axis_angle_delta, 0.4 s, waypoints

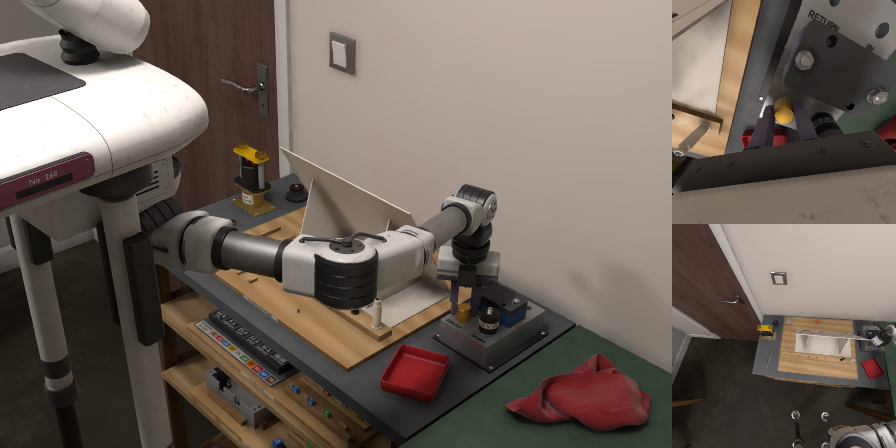R 714 -316 77, 0 0 -100, 53 -85 0, 26. Base. Camera -409 -1055 1018, 63 60 -50, 69 -72 0

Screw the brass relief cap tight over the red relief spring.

position: -0.1 0.1 0.0; rotation: 0.29 0.25 -0.93 0.9; gripper: 4.1
base: 0.0 0.0 0.0
